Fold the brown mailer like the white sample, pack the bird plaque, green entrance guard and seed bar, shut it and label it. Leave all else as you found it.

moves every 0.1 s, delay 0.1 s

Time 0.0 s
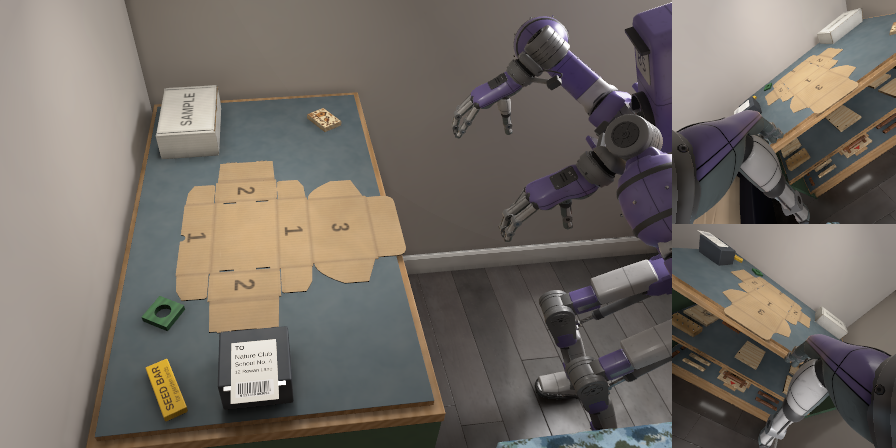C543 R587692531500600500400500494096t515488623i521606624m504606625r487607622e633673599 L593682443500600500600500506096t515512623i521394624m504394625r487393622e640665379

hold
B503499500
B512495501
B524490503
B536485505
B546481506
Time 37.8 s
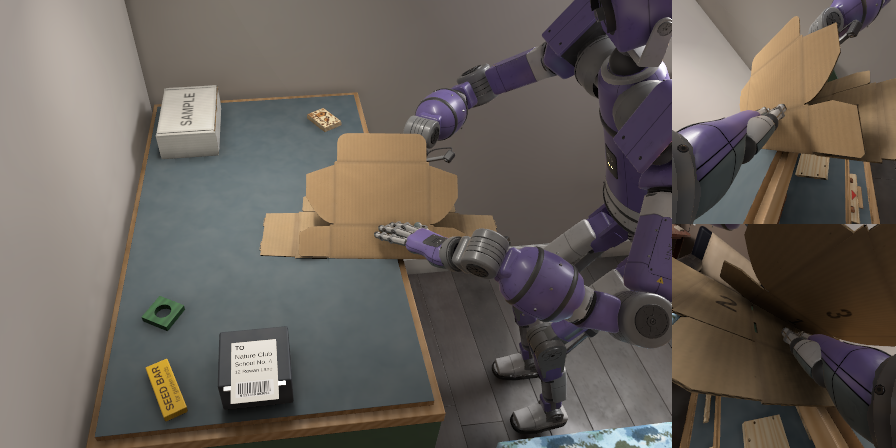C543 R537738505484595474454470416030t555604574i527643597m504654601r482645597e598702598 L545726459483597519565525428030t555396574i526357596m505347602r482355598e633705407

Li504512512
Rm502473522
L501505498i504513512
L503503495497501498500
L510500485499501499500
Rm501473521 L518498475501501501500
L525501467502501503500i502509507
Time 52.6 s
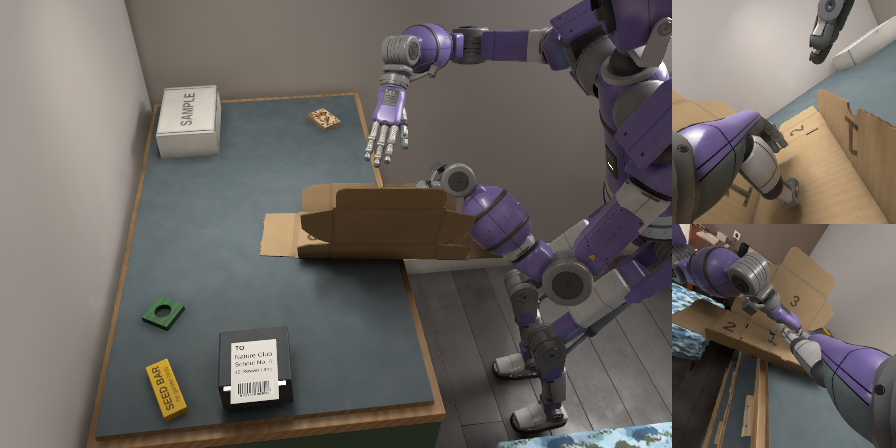C543 R534703530497599490472489405027t555604574i527643597m505649608r482645597e590678609 L521721480459591495590541513053t516484619i521416625m504416626r488416622e617719444

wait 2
Rt503498501i500498502
Rt519481512i498491511m499498501r501498502
Rt521452530i497481518m499482512r502489510
Rt499425544i496473521m499467517r503482515
Rt456412538i496474516m500464513r504476517
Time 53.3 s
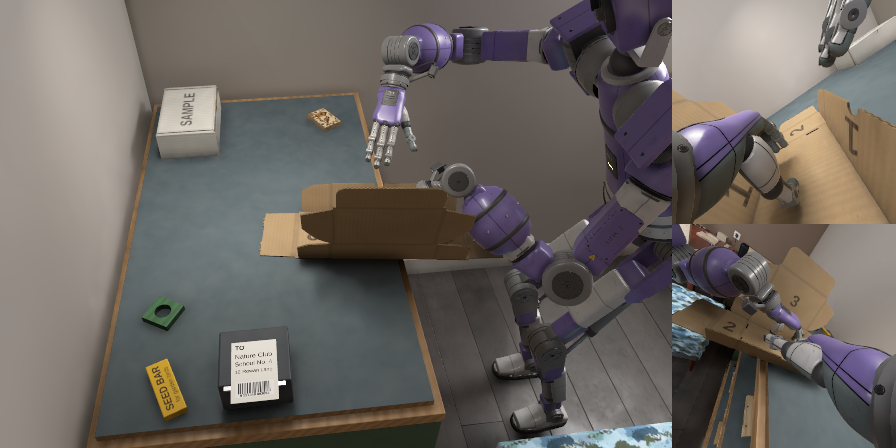C543 R534703530497599489472489405046t576572596i524629612m504637617r483637604e590678609 L521721480459591495590541513053t516484619i521416625m504416626r488416622e617719444

Rt442432520i498482509m500479506r503475514
Rt460460503m500489501
Rt485482497r501490504
Rt492493498
R496500497498498500500t494507500i500495501m500494500r500492500
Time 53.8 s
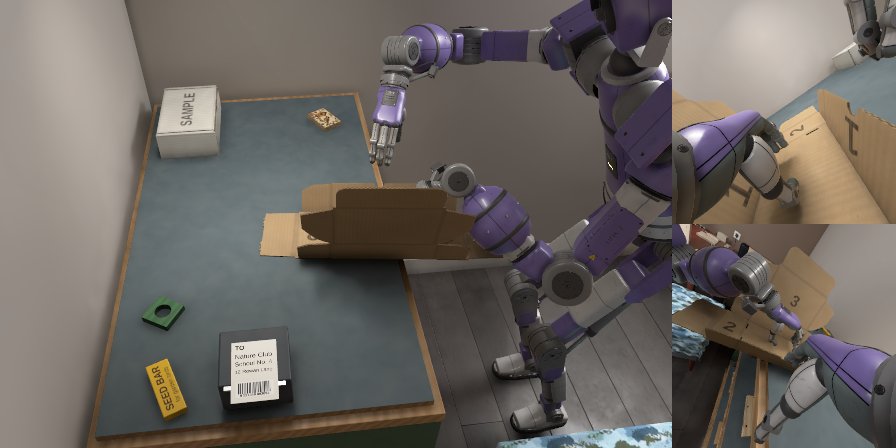C543 R534703530497599489472489405096t521488623i521606624m504606625r487608622e590678609 L521721480459591495590541513053t516484619i521416625m504416626r488416622e617719444

R491499493493495500500t496513501i500489501m500489500r500488500
R484499486486491500500t499514501i500488501m500488500r500489500
R477498479479486500500i500488500m500488500r500488500
R474501473476485501500t500505500i500489500m500488500r500489500
R476507472479487501500t500501498i500489500m500488500r500489500
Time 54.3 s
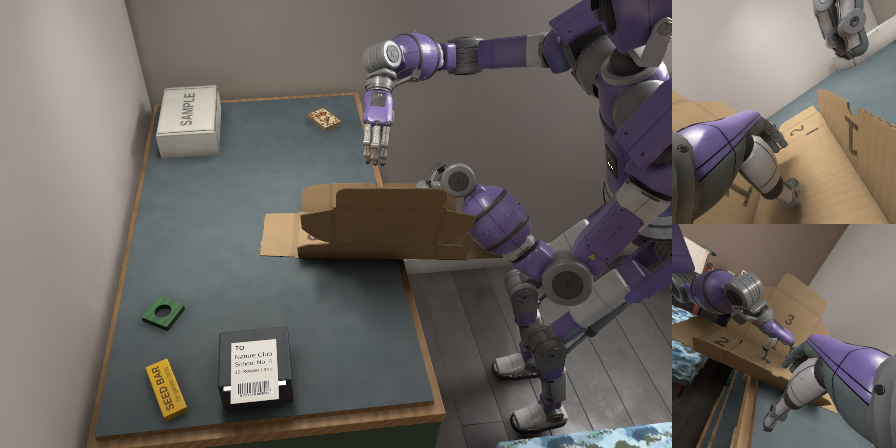C543 R527702522501594466488466407071t516504627i521589626m504590625r487591622e586683603 L521721480459591495590541513053t516484619i521416625m504416626r488416622e617719444

R483513476485490501500t499501498i500496500m500495500r500495500
R491515483492494500500t499507500i500496500m500495500r500495500
R496512491497498500500t500503500m500499500r500496500
R498506496t501514499i499491499m500495499
Rt500503500i500499500m500499500
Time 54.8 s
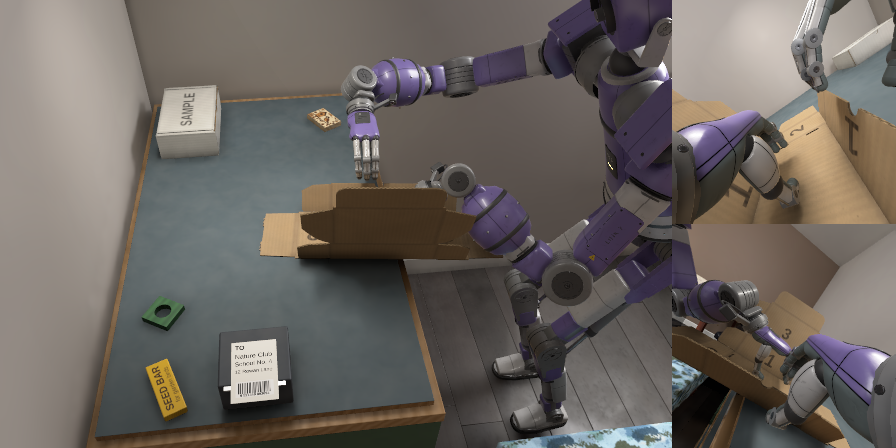C543 R522706512505585448499448414056t515509625i521580626m504581625r487581622e581690588 L521721480459591495590541513053t516484619i521416625m504416626r488416622e617719444

Rt500502500i500499500m500499500
Rt500499500i500503500
hold
R498502500t500502500i500497500m500498500r500497500
R498506498t500505500i500495500m500495500r500495500
R499511495499500500500i500495500r500495500
R500517491t500504500i500495500m500495500r500494500
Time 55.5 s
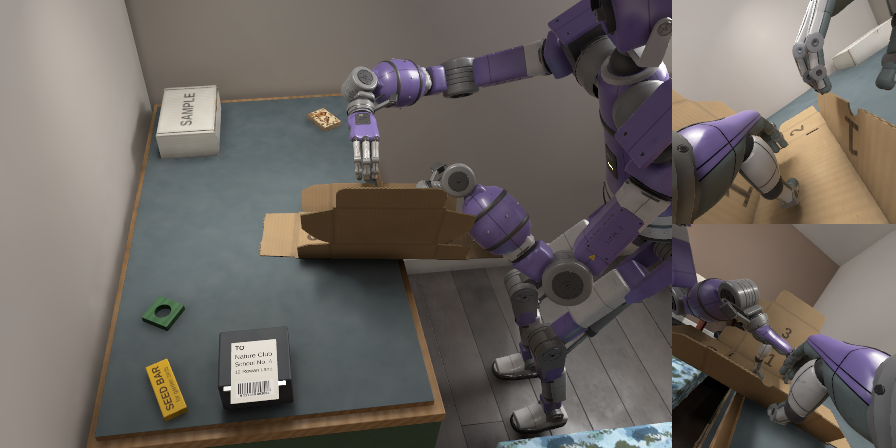C543 R522707512505586449499449414045t515516624i521576625m504577625r487577622e581690588 L521721480459591495590541513053t516484619i521416625m504416626r488416622e617719444

R500522488498501500500t500504500i500495500m500495500r500494500
R500519489t499504500i500495500m500496500r500494500
R499513493t499504500i500495500m500495500r500494500
R498507496t500504500i500495500m500496500r500494500
Rt500504500i500495500m500495500r500494500
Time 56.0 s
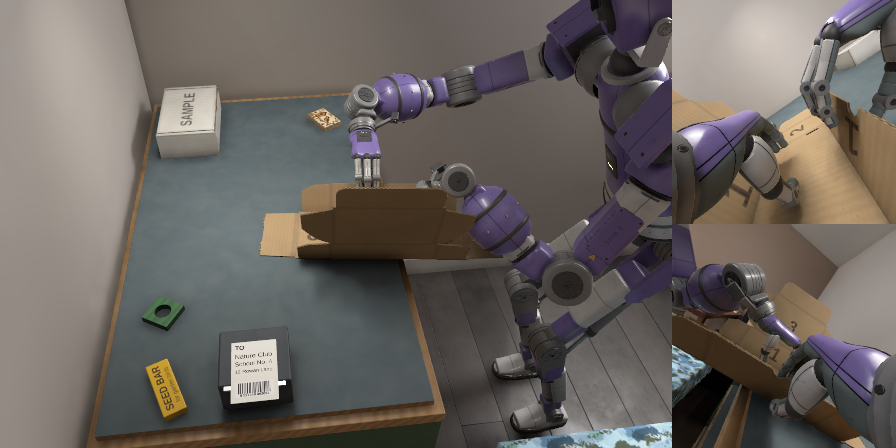C543 R523716507504584447499447415031t515522624i521568625m504569625r487568622e583695584 L521721480459591495590541513053t516484619i521416625m504416626r488416622e617719444

Rt500505500i500495500m500495500r500494500
Rt500505500i500495500m500495500r500494500
Rt500505500i500495500m500495500r500494500
Rt500505500i500495500m500495500r500494500
Rt500505500i500495500m500495500r500494500
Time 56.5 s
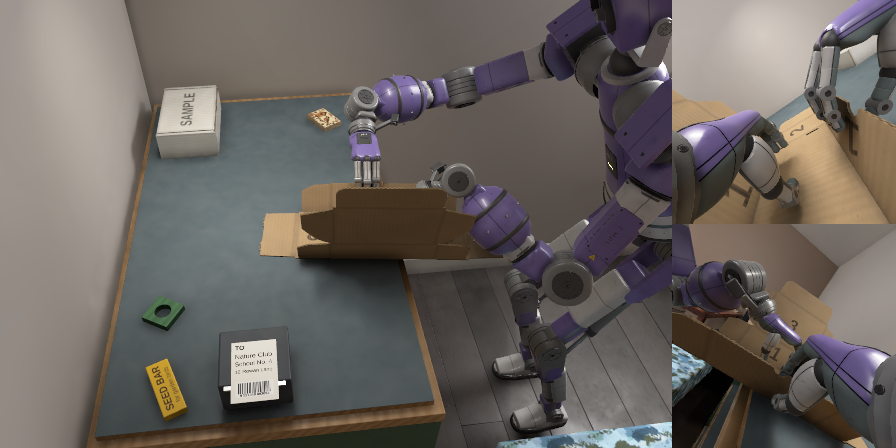C543 R523716507504584447499447415016t515529624i521560625m504561625r487558622e583695584 L521721480459591495590541513053t516484619i521416625m504416626r488416622e617719444

Rt500505500i500495500m500495500r500494499
R499502500t500505500i500494500m500495500
Rt500505500i500495500m500495500r500499500
Rt500505500m500495500
Rt500507498i500495498m500499499r501498499
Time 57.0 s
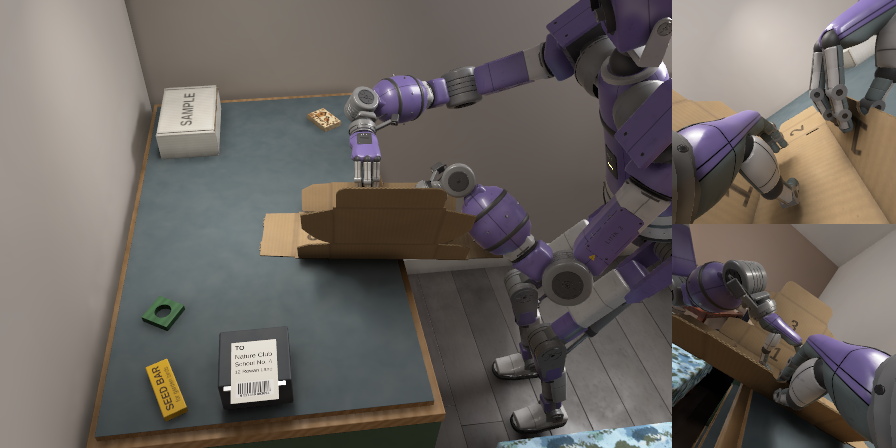C543 R523716507504584447499447415002t515536625i521552626m504553625r487552622e583695584 L521721480459591495590541513053t516484619i521416625m504416626r488416622e617719444

Rt502519492i499488495m500496497r501496498
Rt504531484i498482491m501493495r501494497
R498501500t504533483i498481490m501492495
Ri497480490m501491496
hold
hold
Ri497480490
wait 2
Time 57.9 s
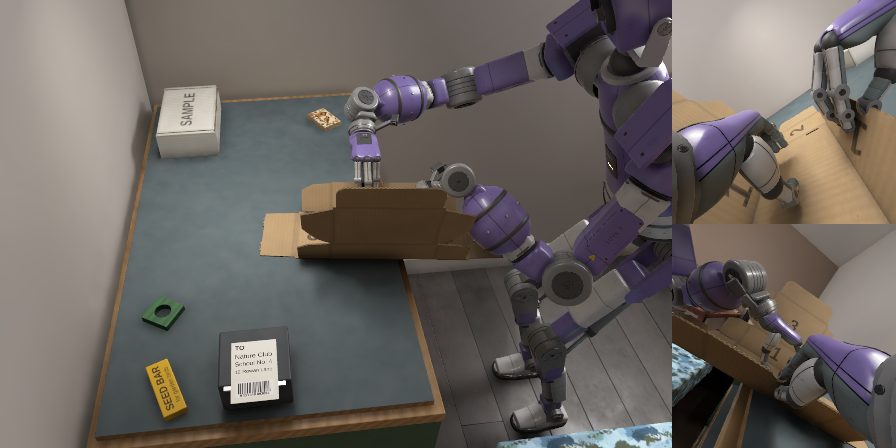C543 R523716507504584447499447415000t515539624i521551625m505551625r488551621e583695584 L521721480459591495590541513053t516484619i521416625m504416626r488416622e617719444

L501508499t499507504i500505500m500506500r500506500
L503496499t499499505i500511500m500511500r500511500
L505475500499499500500t498498504i500512500m500512500r500512500
L509454501t499496502i500512500m500513500r500512500
R501501500500501499500 L514447504t500494500i500512500m500511500r500511500e478486501
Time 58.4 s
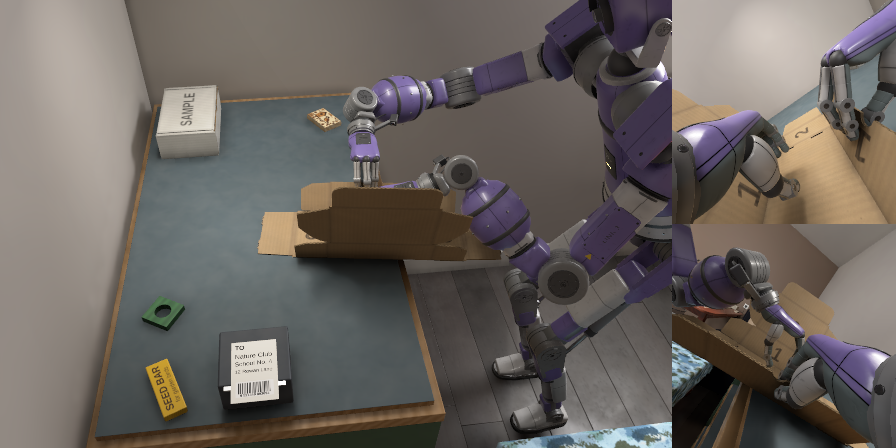C543 R522716507504584447499447415000t515539624i521551625m505551625r488551621e583695584 L522714480460591494590540514039t515482624i521428626m504428626r488428622e615719445

R503500500501503499500 L519452507t500490500i500506500m500506500r500505500e476481493
R507500500503509499500e510501519 L529465511t500489500i500504500m500503500r500504500e484487496
R512500499506516499500 L538476514502500499500t500491498i500507498m500504498e494497504
R517499499508522498500 L537488511507501498500t500499500i500501500m500501500e504505506
R518498497509524498500 L529496503513502496500t500497499i500502499m500501499e510507498
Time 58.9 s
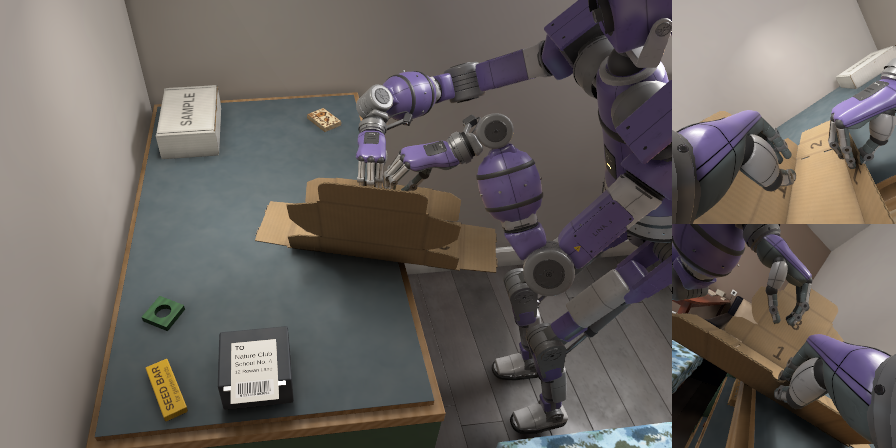C543 R526716507497588452483452414000t515539624i521551625m505551625r488551621e587695591 L537694485460591497590540514015t515469624i521440625m504439625r488437622e607713445

R517498494509526496500 L520502494519503495500t501485496i499507498m500504499e516508488
R514498493509526495500e503496508 L513506487523503494500t500500501i500498500m500499500e522510484
R510498493510525494500t505533483 L510507485525503493500t500497499i500501500m500501500
R505498493510525492500 L509507485525504493500t499507502i500495502m500497501
R499498494510525491500 L508508485525504494500i500497501
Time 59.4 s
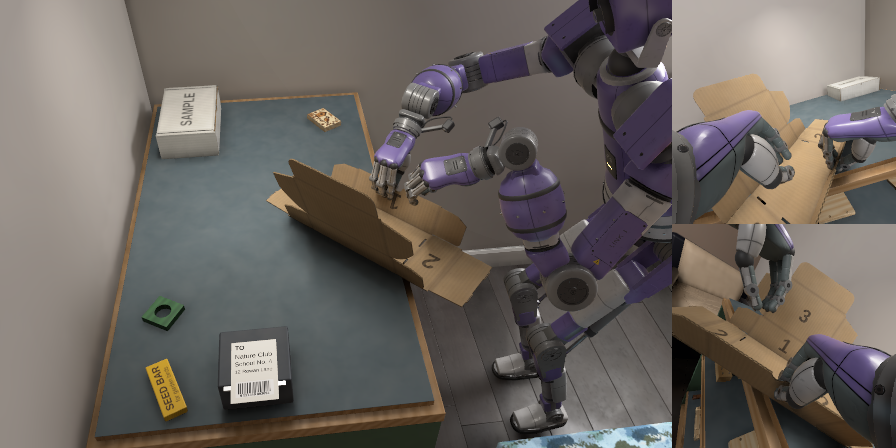C543 R533715504487595474442471424000t515539624i521551625m505551625r488550621e590692600 L546695482470589535595523522009t516464623i521441624m504439625r488437622e616718440

R494498496510525489500 L508508485524503494500
R487498499510523487500 L508508486524503494500
R483499502510520486500 L508508487523503495500
R484500503508514488500 L506506490518502496500
R487500503506509491500 L504505494512502497500
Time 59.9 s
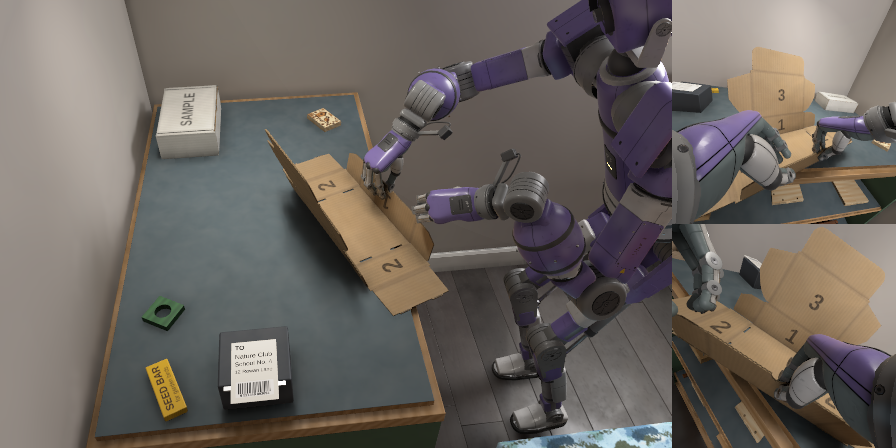C543 R528714504502600494412498452000t516539624i521551625m505551625r488550621e581691585 L551698476481568571597504522016t515468624i521438625m504438625r488437622e631724440

R493500502503505495500 L502503498506501498500
R498500501 L501501499
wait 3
R500501500r500497499
hold
R501501500 L500500501
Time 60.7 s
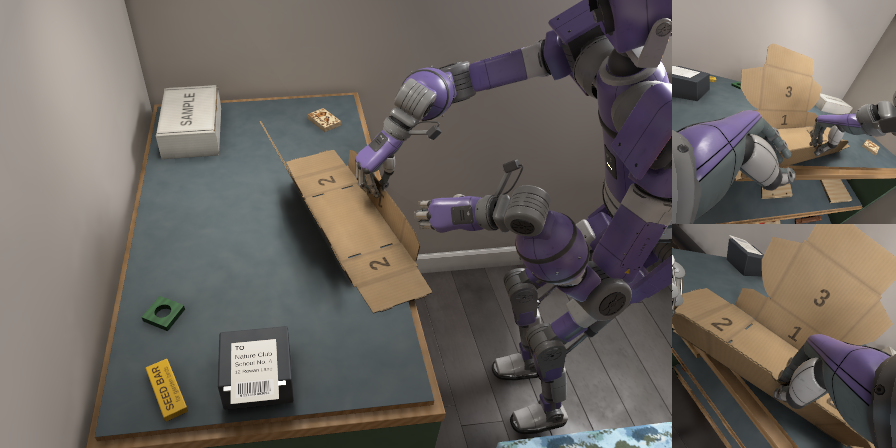C543 R526714505507600497410505457000t516539624i521551625m505551625r487550621e578689580 L552699475484562577598499521016t515468624i521438625m504438625r488437622e634726441

hold
hold
hold
R500502500t506538478i498476487m500491495r501496498
R500504500t506539477i498475487
R499507500501500499500
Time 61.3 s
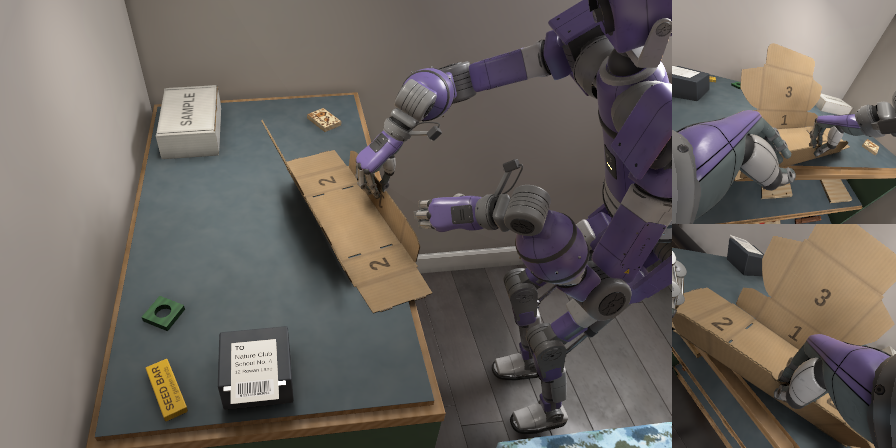C543 R526715505507600497410505457000t516539624i521551625m506551624r487550621e578689581 L552699475484562577598500521016t515468624i521438625m504438625r488437622e634726441

R499509500502500498500m499490495 L500500500
R499512500502500496500t506540477
R499514500502500496500m499491495
R499516500502500496500
R500518501
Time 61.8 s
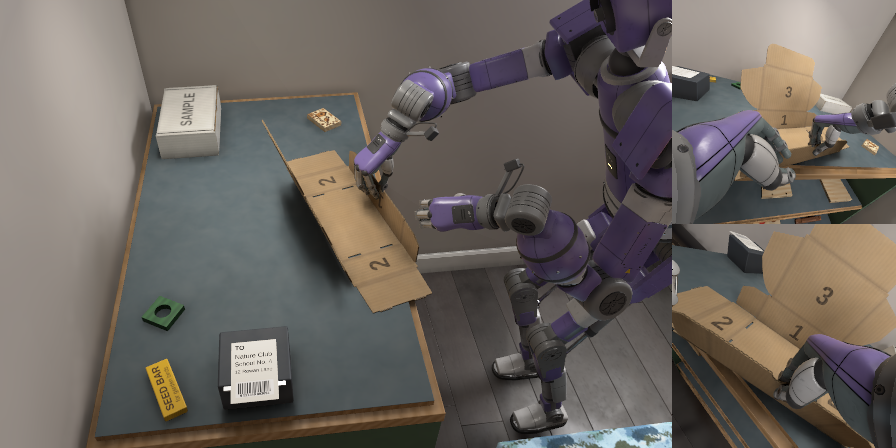C543 R525715505510599498410508457000t516538624i521550625m503550624r488549620e577689579 L553699475484562576598500521016t515468624i521438625m504438625r488437622e634726441

hold
hold
R501518502 L497507496500501500500
R501519502 L497516492499502500500
L503527488498501500500
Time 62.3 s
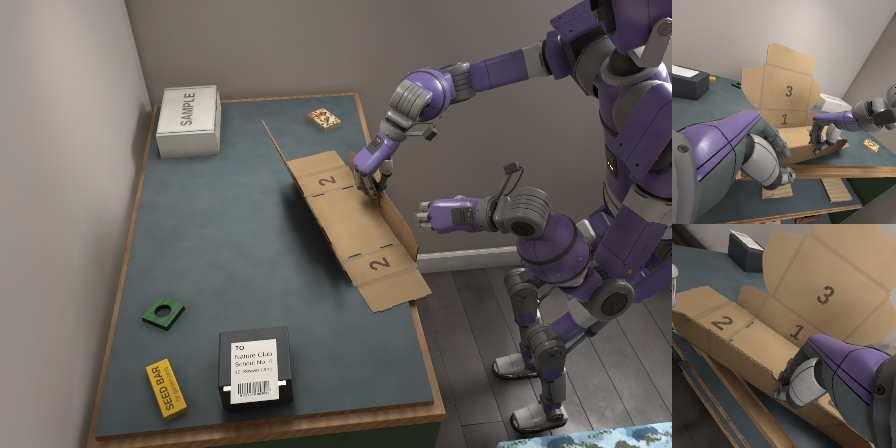C543 R525715505511599498410509457000t516538624i521550625m503549623r488549620e577689578 L552701474484562577598500520016t515468624i521438625m504438625r488437622e635726441

L508534486497500499500
R502519502 L503531483496499499500
L492524482496498499500
L475514483
L460506487499498500500
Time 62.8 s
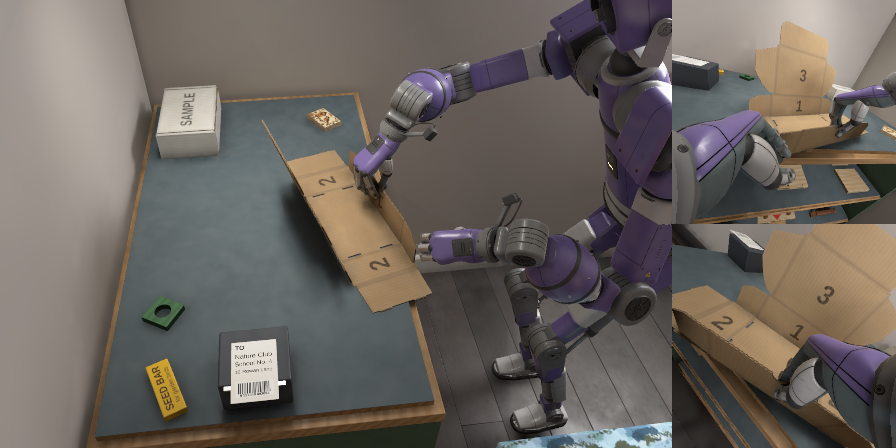C543 R525715505511599498410509457000t516538624i521550625m503549623r488549620e577689578 L552715466484567573598500521016t515468624i521438625m504438625r488437622e645727439

L454501500500500500500
L454500513500503500500
L458499524500508500500e458489510
L466499530499511500500e462488511
L477499533499513500500
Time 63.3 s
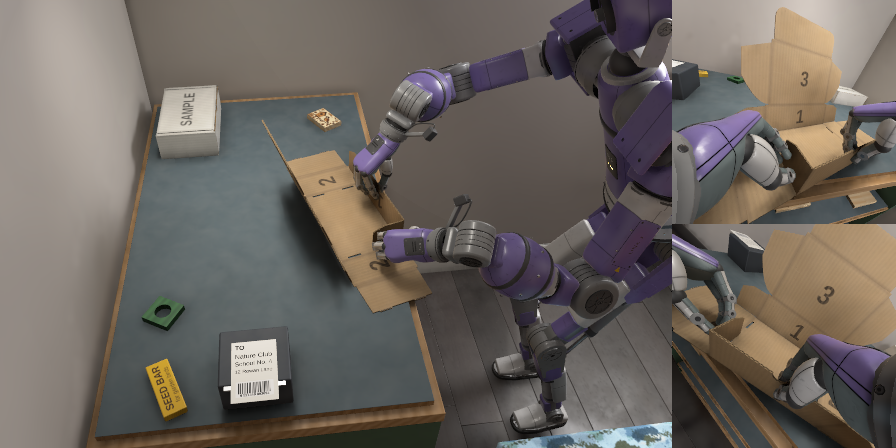C543 R525715505511599499410509457000t516538624i521550625m503549623r488549620e577689578 L531715471490567574599500513015t515468624i521439625m504438625r488437622e626722439

L487499532500514500500e478489502
L494499525500511500500e487491497
L497500516500507500500t502501500e493494495
L498501508500504500500
Lt502502501
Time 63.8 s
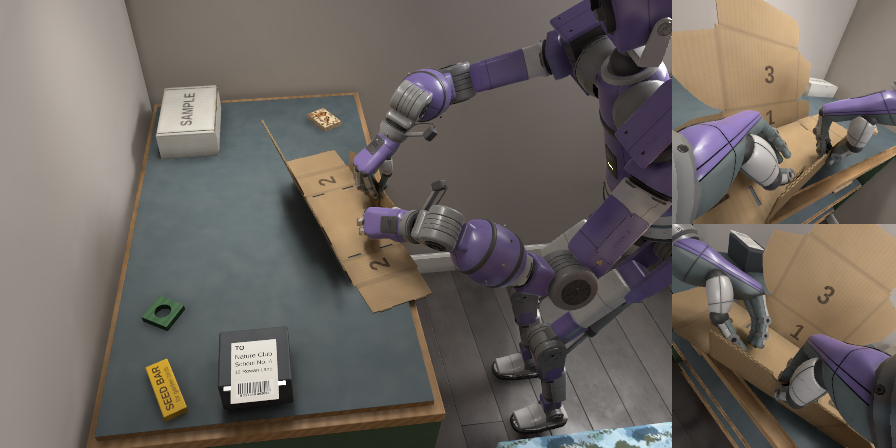C543 R525715505511599499410509457000t516538624i521549625m503549623r488548620e577689578 L527715484505567574600500493015t514467624i521438625m504438625r488437622e615717440

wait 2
Lt502503501
hold
L499501500501499500500
L499501497501498500500
L500501487500492500500t502504500
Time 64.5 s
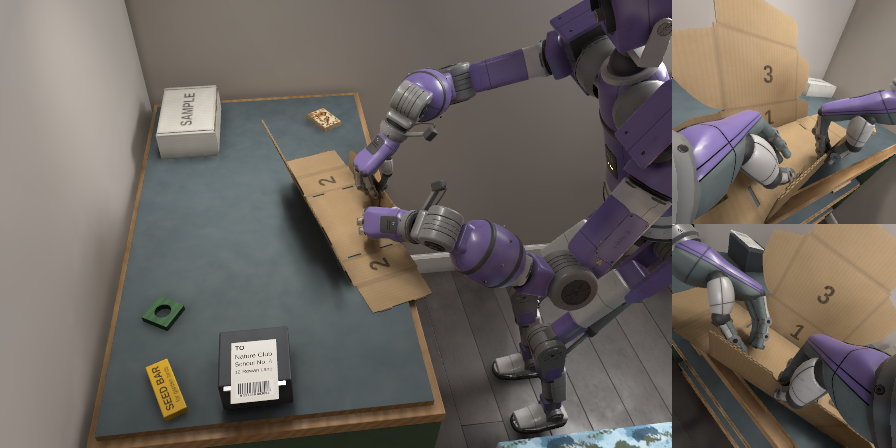C543 R525716505511599499410509457000t516538624i521549625m503549623r488548620e577689579 L527715484504567574600500494015t515467624i521438625m504438625r488437622e615717440

L503502475500485500500
L511503466500480500500
L517504463500479499500
L517503470500483499500
L514502481500489500500t499498500
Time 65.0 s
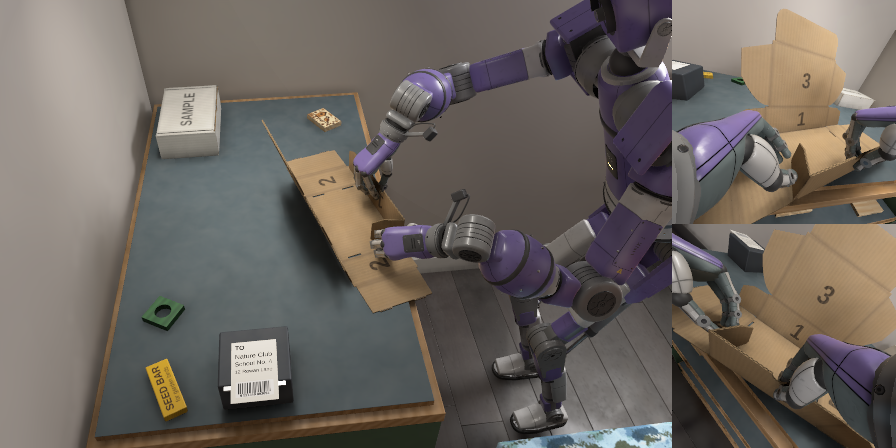C543 R525715505511599499410509457000t516538624i521549625m503549623r488548620e577689578 L532715468482567572597500524018t517471624i521438625m504438625r488437622e626722437

R501519502 L507502491500494500500
L501502497
Lt499499500
hold
hold
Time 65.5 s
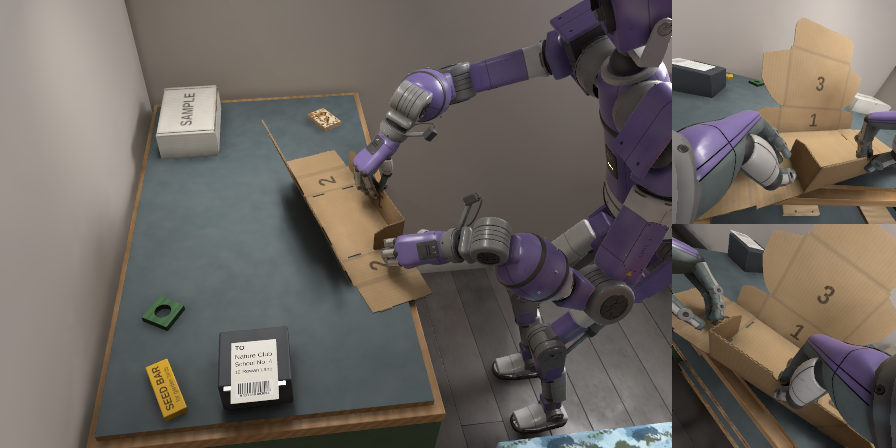C543 R525716505511599498410509457000t516538624i521549625m503549623r488548620e577689578 L535716465476567570595501531016t515469624i521438625m504438625r488437622e633724437

hold
L497502500
hold
L497502500
hold
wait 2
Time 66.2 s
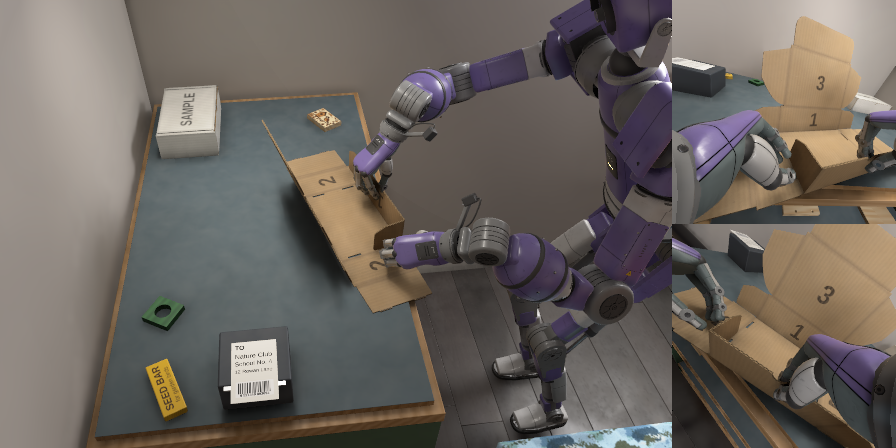C543 R525716505511599499410509457000t516538624i521549625m503549623r488548620e577689578 L534716465477567570595500531016t515469624i521438625m504438625r488437622e633724437

L494500493500499500500
L489499483500497500500
L483497472500494499500
L478496463500491499500
L472496461500490500500
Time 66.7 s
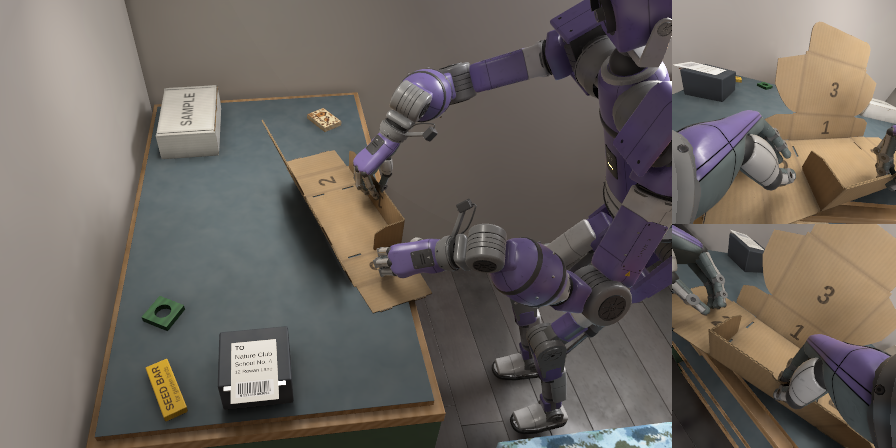C543 R525716505511599499410509457000t516538624i521549625m503549623r488548620e577689578 L529715456473567569593500537016t515469624i521438625m504438625r488437622e630722435

L468498463500489500500
L463500470500489500500
L458501477499488500500
L456502483499489500500
L457503489500490500500
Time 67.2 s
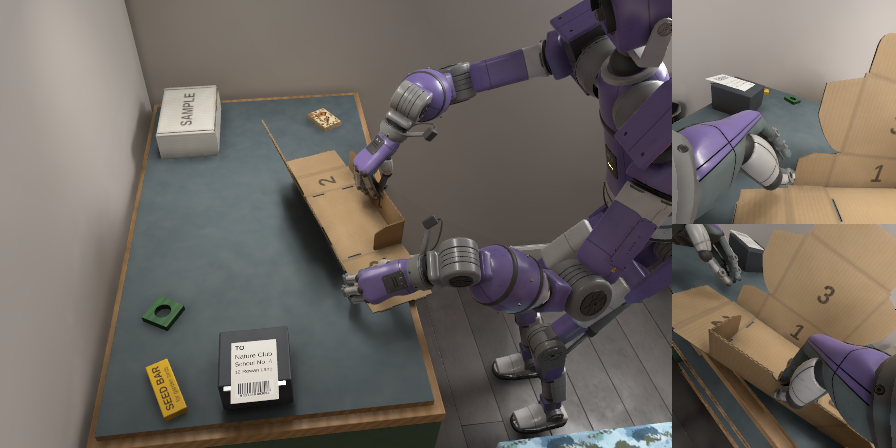C543 R525716505511599499410509457000t516538624i521549625m503549623r488548620e577689578 L510713439459567562584500555016t515469624i521438625m504438625r488437622e618716433

L464504503500492500500
L477505518
L498504525499502500500
L516503527499505500500
L526503531500504500500
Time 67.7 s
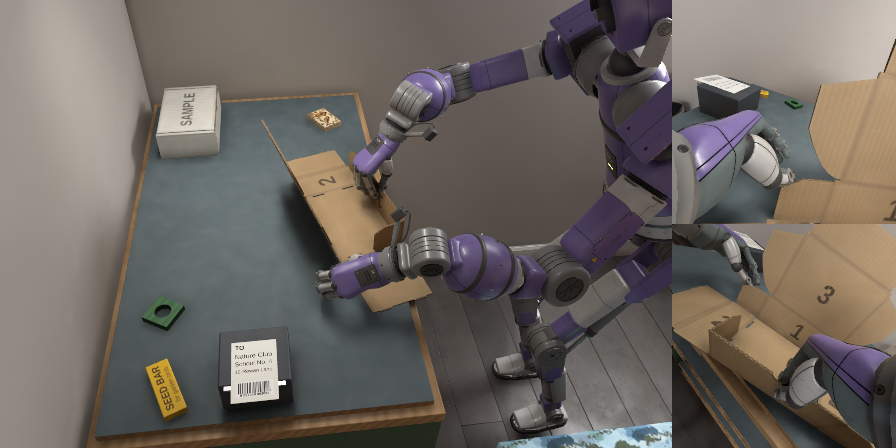C543 R525716505511599499410509457000t516538624i521549625m503549623r488548620e577689578 L500714444455567559580501560015t515467624i521438625m504437625r488437622e609712439

L525506540501500499500e522517507
R501520502 L516507547500490499500t500505501e517515514
L506502545500479499500t500504501e507511525
R502520502 L494503542500473500500e493504532
L483504538500471500500t502506501e481495531
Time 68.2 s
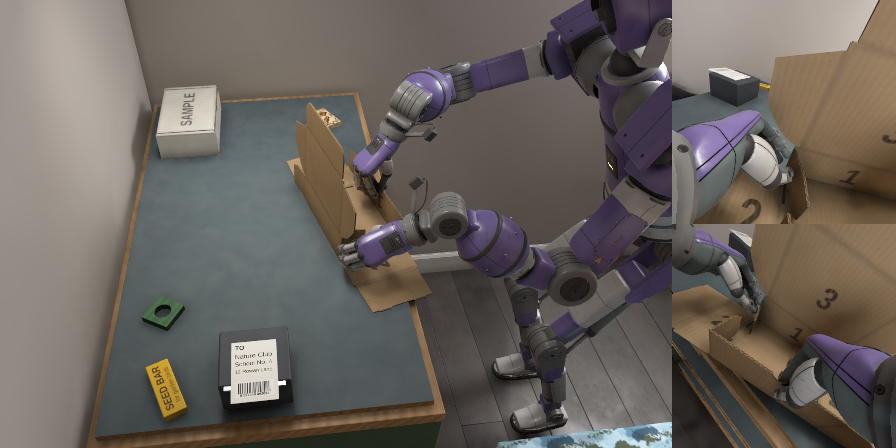C543 R525716505511599499410509457000t516538624i521549625m503549623r488548620e577689578 L509715464446568550568500574016t513467624i521435626m504437625r488437622e617720445

L478504530501478500500e476489523
L478504520500485500500t502502500i501511498e477487515
L483504511500492500500t501499500i500510498e484490509
L489503507500497500500t501492498i500511497m500501499r500504500
R504519499 Lt501488497i500513497m500503499
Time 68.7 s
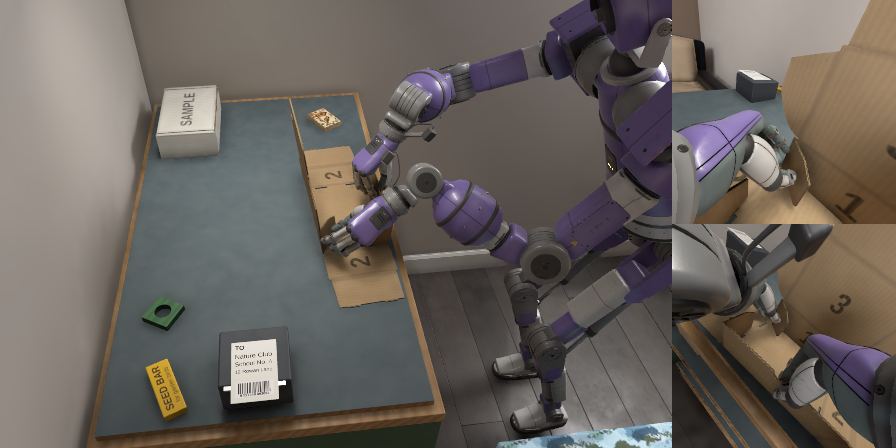C543 R525716505510599499410509458000t517538624i520550625m503547622r488546619e577689579 L500716472432567530541501591023t515470624i521427627m504438625r488438622e608716456

Lt501489497i500515497
L497502504501501499500t501493498
Lt501495499i500516497
Lt501496499i500517496m500501500
Lt500496499
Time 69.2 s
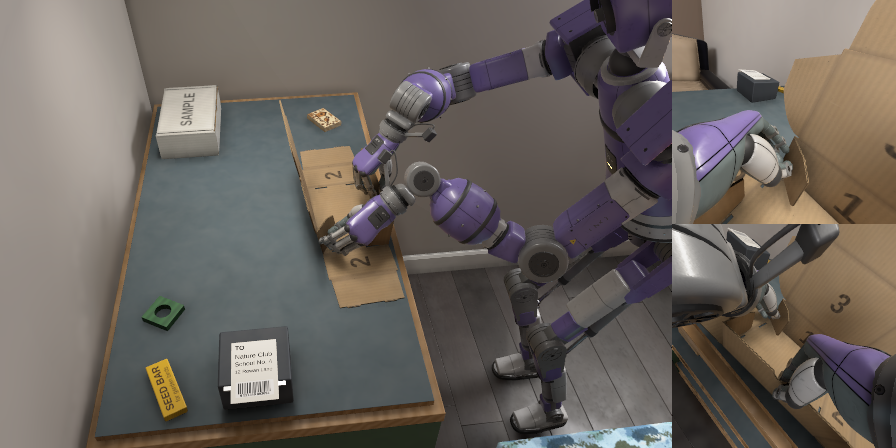C543 R525716505510599499410508458000t517538624i520550625m503547622r488546619e577689579 L500716472432567529539500592008t516457621i521427627m504440624r488441622e607715456

L499502503500503500500t500501500i500515497
L502500499500506500500t500505501i500513497m500499500
L510497490501514499500t500507502i500512497m500498500
L517494480501523499500t500507502i500509498m500498501
L517495469501530500500
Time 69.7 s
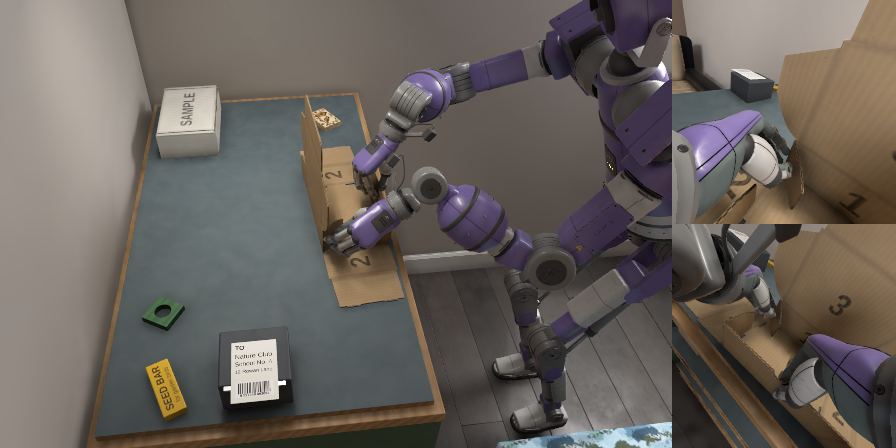C543 R525716505510599498410508458000t517538624i520550625m503547622r488546619e577689579 L503715470437567539552500586008t515461622i521436625m504440624r488441622e609716452

R503519499 L512497461502535501500t500507502i500500501m500498501r500496500e521485429
L498503462505534503500e511478442
R503520499 L482508465510529505500e496480471
L473511473512523505500e482483493
L470510481511517506500
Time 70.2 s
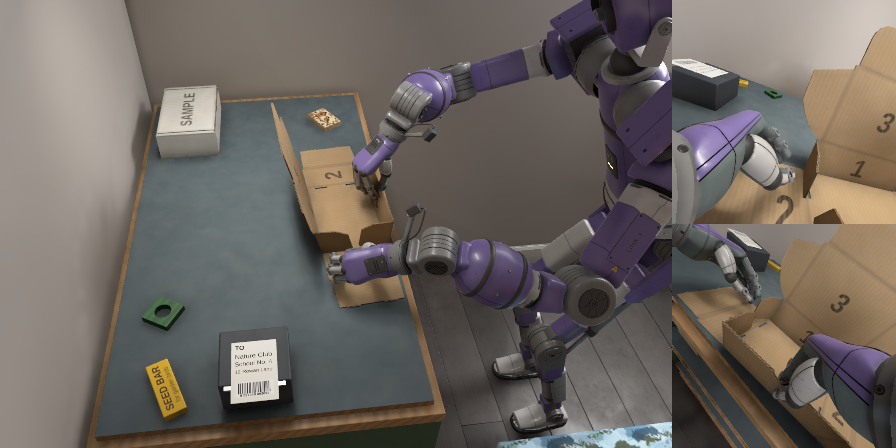C543 R525716505510599498410508458000t517538624i520550625m503547622r488546619e577689579 L504716454465559573590498544016t515468624i521437626m504438625r488438622e616710425

L470511487510513505500
L470511497509510504500
L471509511506507503500
R504519499 L478505520503504501500
L491499520
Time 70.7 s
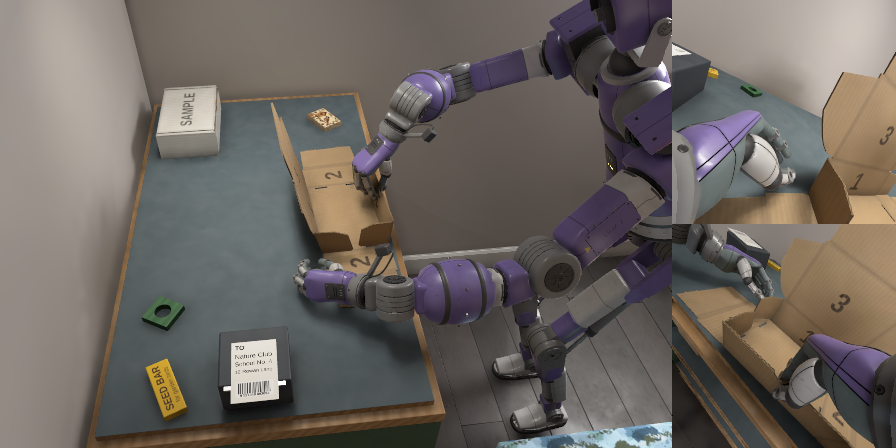C543 R525716505510599498410509458000t518538624i520550625m503547622r488546619e577689579 L490719454478544587597500524016t515468624i521437626m504438625r488438622e598698432

L503495514
L511491510
L513490506
L512491505500500500500
L508495503
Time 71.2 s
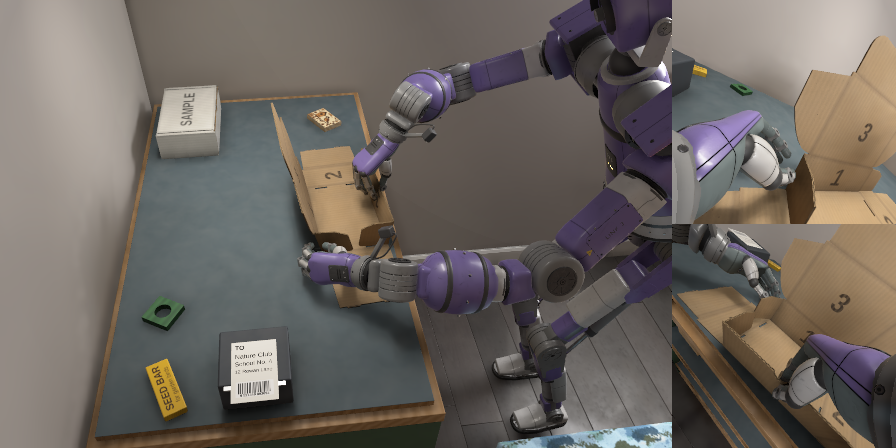C543 R525716505510599498410508458000t518538624i520550625m503547622r488546619e577689579 L494715461478544587597500524016t515468624i521437626m504438625r488438622e601702432

hold
hold
hold
L499501498
L499501493
L500501481
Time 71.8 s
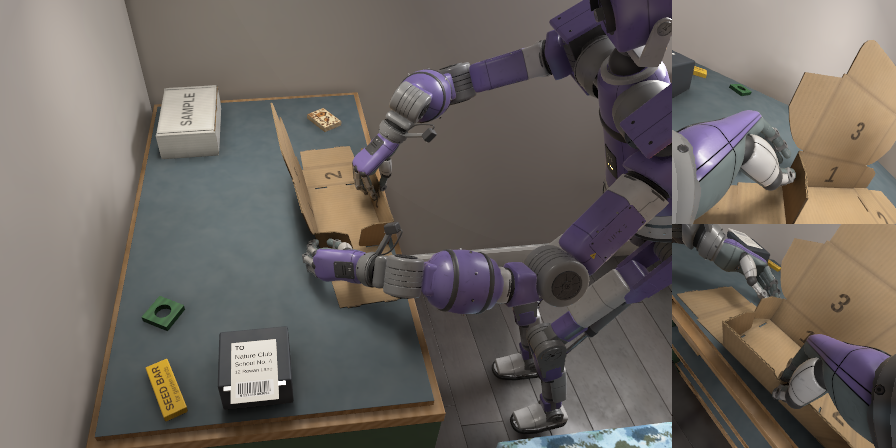C543 R525716505510599498410508458000t518538624i520550625m503547622r488546619e577689579 L496713461479544587597500524016t515468624i521437626m504438625r488438622e603704431

L500501472
L500502472
L500502478
L499502487
L499502495
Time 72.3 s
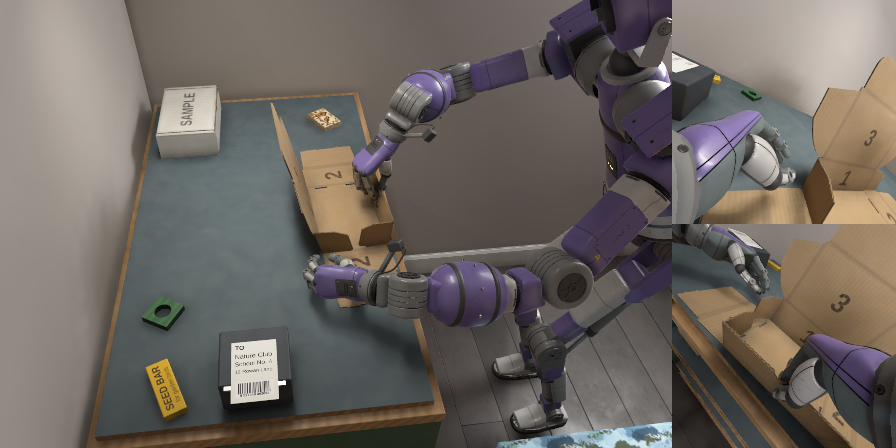C543 R525716505510599498410508458000t518538624i520550625m503547622r488546619e577689579 L497713450479544587597500524016t515468624i521437626m504438625r488438622e603701427

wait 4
L498502499
hold
L499502499
hold
hold
L498501499
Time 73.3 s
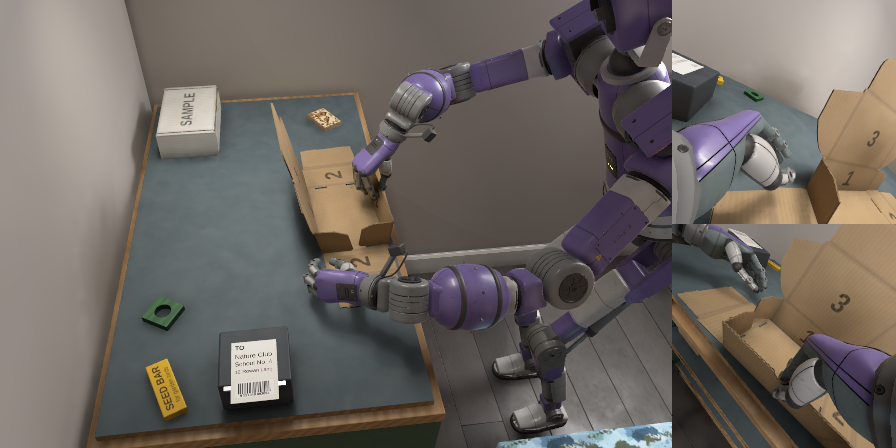C543 R525716505510599498410508458000t518538624i520550625m503547622r488546619e577689579 L497714448479544587597500524016t515468624i521437626m504438625r488438622e603701427

R499504499500500499500
R501509499501499498500
R502510500501498498500
R503505502502497497500
R502503503502495496500
R502502505501492496500
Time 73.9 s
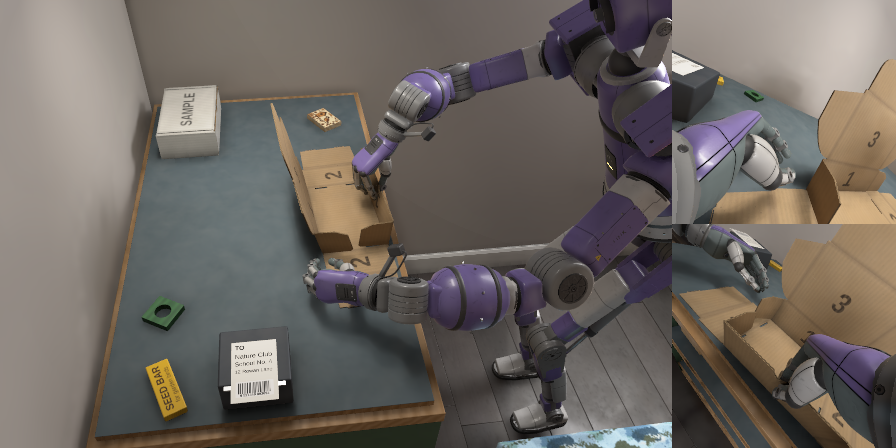C543 R525716506512599499411510456000t518539624i521551626m503547622r488546619e577689579 L497714448479544587597500524016t515468624i521437626m504438625r488438622e603701427

R503502507501491496500
R504502507501490496500
R503502506501491496500
R502502504501493497500t502539477i498473486r500499500
R502502502501496498500
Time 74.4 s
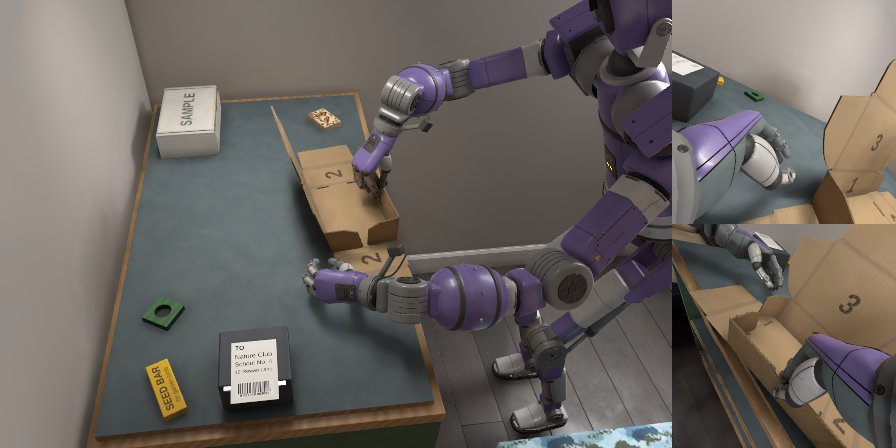C543 R526716508517598503419516443000t519539624i521552626m503547622r488546619e577687581 L496714448479544587597500524016t515468624i521437626m504438625r488438622e603700427

hold
hold
hold
R500501501501499499500
R501501501501497499500
